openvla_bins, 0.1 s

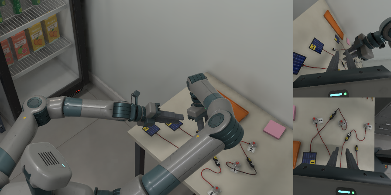R 256 167 1709, 22 87 45, -73 45 -52, 30. L 134 91 1701, 90 14 41, 43 -48 -76, 26. Camera 1451, 3 -66 -75

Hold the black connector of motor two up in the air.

124 123 133 135 116 123 60 129 124 132 127 129 129 51
